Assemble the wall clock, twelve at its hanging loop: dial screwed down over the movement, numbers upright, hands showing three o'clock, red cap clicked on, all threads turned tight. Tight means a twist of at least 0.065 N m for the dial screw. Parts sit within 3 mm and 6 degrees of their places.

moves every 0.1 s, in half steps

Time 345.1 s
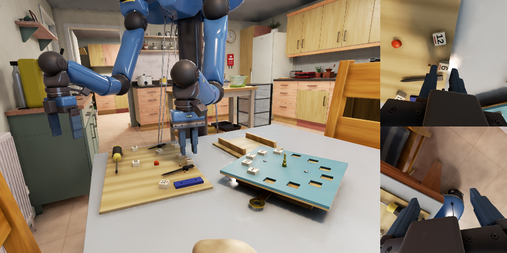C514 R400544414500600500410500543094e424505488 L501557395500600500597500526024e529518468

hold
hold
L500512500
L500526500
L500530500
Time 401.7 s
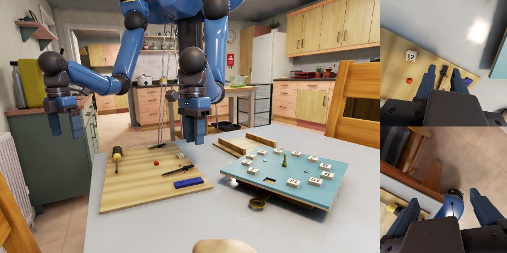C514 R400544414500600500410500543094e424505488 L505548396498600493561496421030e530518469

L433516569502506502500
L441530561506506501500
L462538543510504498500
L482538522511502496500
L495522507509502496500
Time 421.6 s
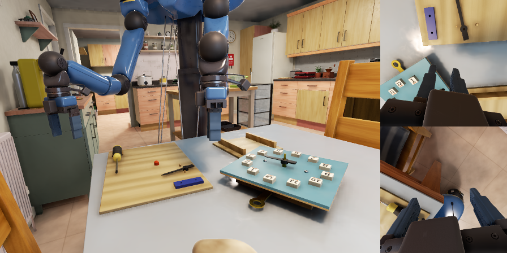C514 R400544414500600500410500543094e424505488 L517541380497599489493511599029e531515458

L435508522503466505500
L441522520505466505500
L447536519507464503500
L462550516510466500500
L478556511512468500500
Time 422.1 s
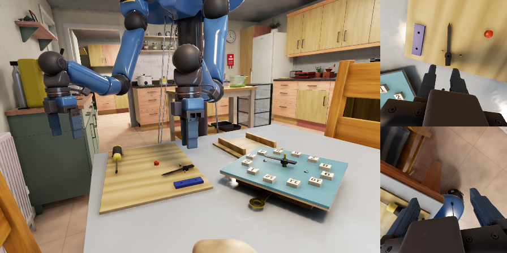C514 R400544414500600500410500543094e424505488 L502549385498600494460505592029e527515461

L489546506510474500500
L496532503506482499500
L500516502504492499500
hold
hold
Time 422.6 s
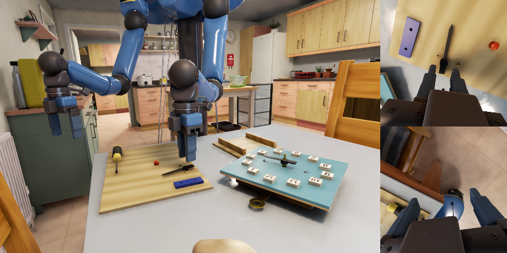C514 R400544414500600500410500543094e424505488 L500557386499600499448500585029e526515460

L500516500
L500532500
L502536500
L502528500
L500516500
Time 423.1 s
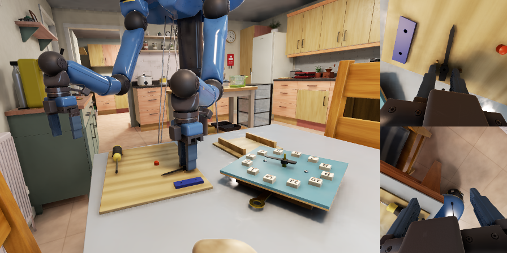C514 R400544414500600500410500543094e424505488 L500564386499600499448500585029e527515461

hold
hold
L500498500500500500471
hold
hold
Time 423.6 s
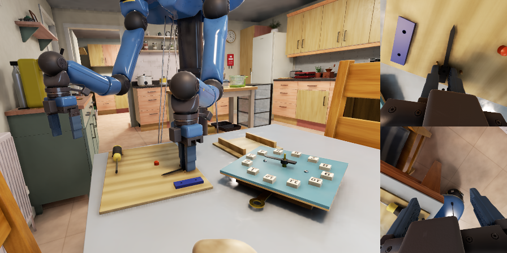C514 R400544414500600500410500543094e424505488 L500565385499600499448500585020e527515461

hold
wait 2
L500496502498500500500
L500478500496500501500
L500458500494500501500
L502434498493498504500
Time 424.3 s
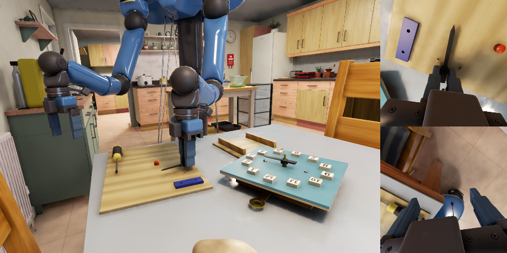C514 R400544414500600500410500543094e424505488 L500560385499600497448502585016e527516462

L505420495491496504500
L524422487491494504500
L547432480492492502500
L570456471494490499500
L587478466498490498500
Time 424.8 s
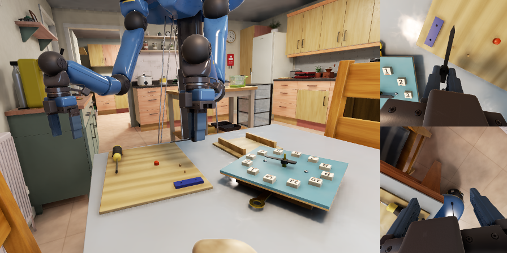C514 R400544415500600500410500543094e424505488 L510542381497599488442508581016e529515459

L594492462500490498500
L594498462502490498500
L595502466505490497500
L595500466505490497500
L595500464506490499500
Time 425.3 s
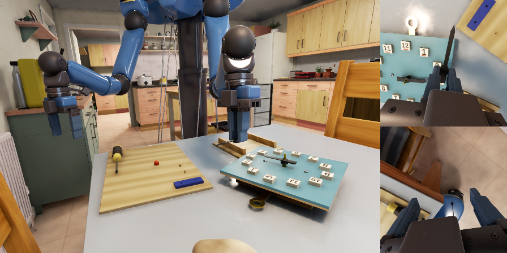C514 R400544414500600500410500543094e424505488 L533541372499600491436506576016e537512450

L593500464506490499500
L591502467506490499500
L584504470506492499500
L563510479506494499500
L540516486504494501500
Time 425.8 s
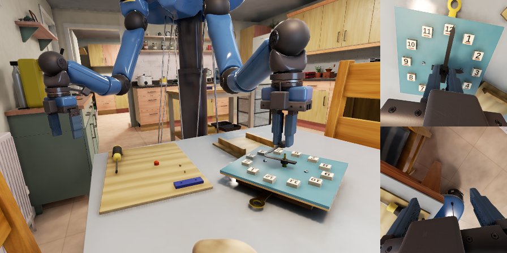C514 R400544414500600500410500543094e424505488 L559542363499600498429501571016e546505440

L517510494
L504502499502500500500
hold
hold
L502508518
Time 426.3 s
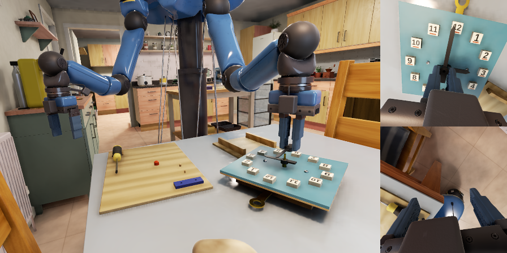C514 R400544414500600500410500543094e424505488 L561544362499600499428500570016e547504438

L505516532
L506520529
L504518518
L500522508
L500524502
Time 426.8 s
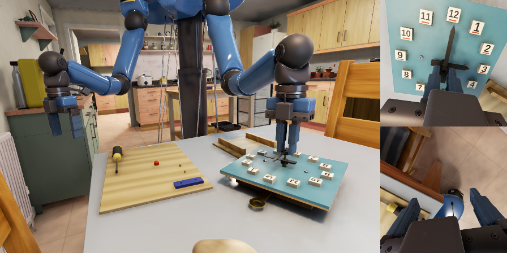C514 R400544415500600500410500543094e424505488 L562549367499600499429500570016e547508444

L500528500
L500530500500500500500
L500522500
hold
hold
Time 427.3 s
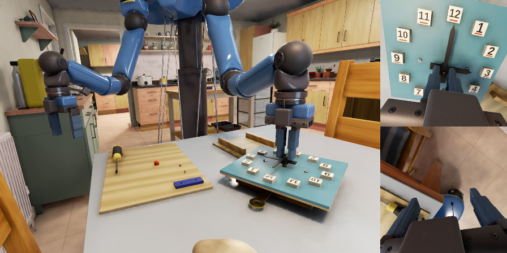C514 R400544415500600500410500543094e424505488 L562552367499600498429501570016e547508445

L500518500
L500522500
hold
hold
hold
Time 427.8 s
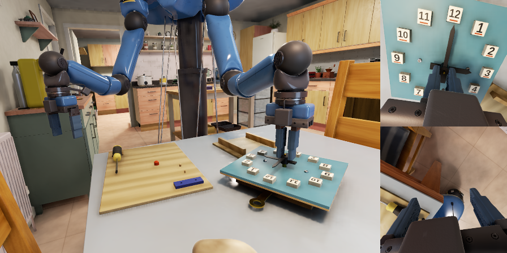C514 R400544415500600500410500543094e424505488 L562552367499600498429501570016e547508445

L500512500
L500502502502500500510
L500500500
hold
hold
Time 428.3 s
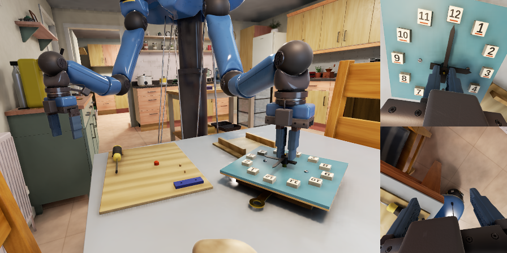C514 R400544414500600500410500543094e424505488 L562552367499600499429500570016e547508445

hold
hold
hold
hold
L500496502
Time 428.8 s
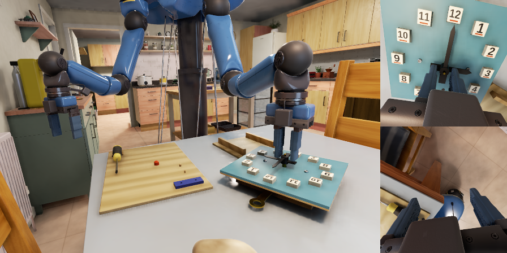C514 R400544414500600500410500543094e424505488 L562552367499600499429500570026e547508445

L500478502498500500500
L496460501496498499500
L480456504494494499500
L458462513494488499500
L431474523494484499500
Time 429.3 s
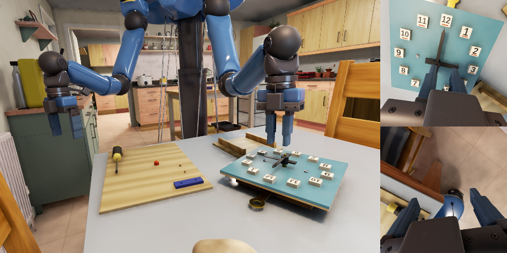C514 R400544414500600500410500543094e424505488 L556542369500600494424504565026e545509447

L412486529494480501500
L402494531493478504500
L400498531493480506500
L403500533495480505500
L403500533497478505500
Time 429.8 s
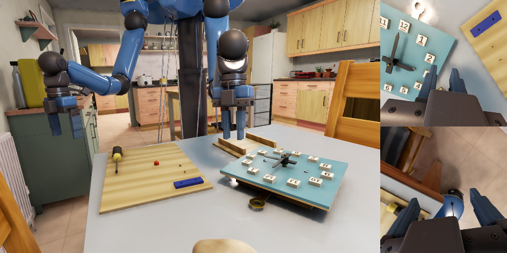C514 R400544414500600500410500543094e424505488 L529541378499599488413505548026e535515457

L401500533499480506500
L400500531500480508500
L403500533500480508500
L401500533499480506500
L401500533501478506500
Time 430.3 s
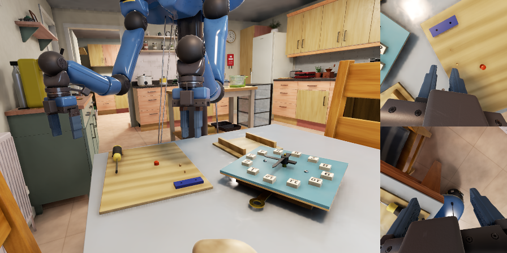C514 R400544414500600500410500543094e424505488 L501541387496599487405501531026e528516463

L403502533503478505500
L405508532507480505500
L409520533509480502500
L426544528508480500500
L449564519508482500500
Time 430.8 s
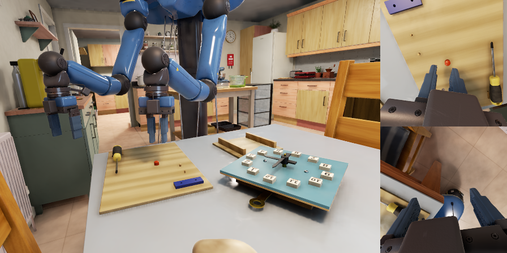C514 R400544414500600500410500543094e424505488 L478549395497600492401498511026e520515463

L476562511510484498500
L493546506511490496500
L500524502507494496500
hold
hold
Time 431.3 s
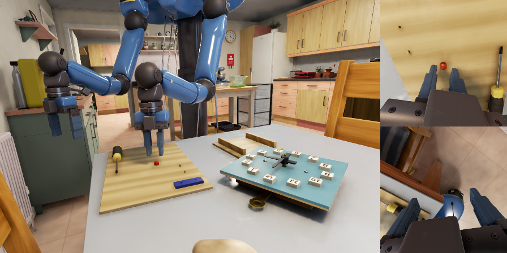C514 R400544414500600500410500543094e424505488 L476557396500600499400500504026e519515462

hold
L500518500
L500534500500502500500
L502536502
L502528500
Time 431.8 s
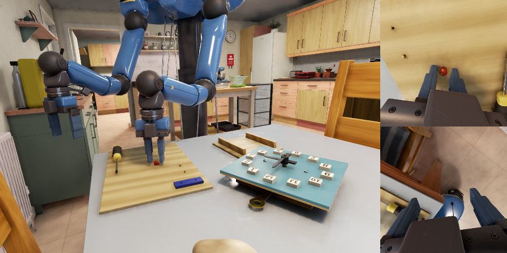C514 R400544414500600500410500543094e424505488 L476563396500600499400500505026e519515463

L500516500
hold
hold
L500498500500500500474
hold
hold
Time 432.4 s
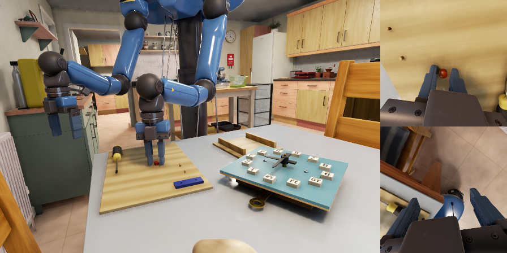C514 R400544414500600500410500543094e424505488 L476564396500600499400500505026e519515463

hold
hold
hold
L500496500
L500478500496500503500
L500456498495500503500
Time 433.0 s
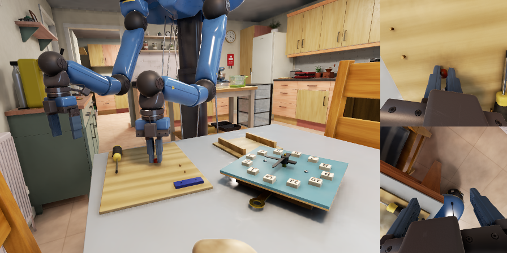C514 R400544414500600500410500543094e424505488 L476561396499600497400499505014e520515464

L504430497493500506500
L511414494489500506500
L534420487489500504500
L557436478493500504500
L577460470494500501500
